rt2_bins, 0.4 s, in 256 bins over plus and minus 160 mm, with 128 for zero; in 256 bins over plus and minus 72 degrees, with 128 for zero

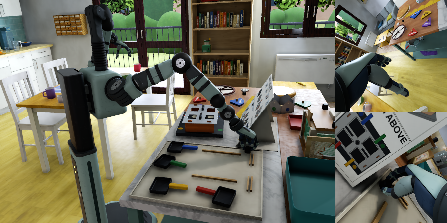R 505 -573 882, 0 0 -100, 76 -65 0, 21, tips 13 23 104, 20 56 105, 5 56 105, -8 34 49. L 346 422 1201, 0 0 -100, -100 0 0, 81, tips 13 10 103, 18 -89 104, 3 -89 105, -11 -90 102. Base. Camera -368 -1379 1518, 46 81 -36, 86 -51 -5

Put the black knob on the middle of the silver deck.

0 127 128 177 128 128 128 236 128 128 128 128 128 128 128 128 128 128 129 126 128 128 128 128 128 128 0 128 128 128 128 128 128 128 128 128 128 128 128 128 128 128
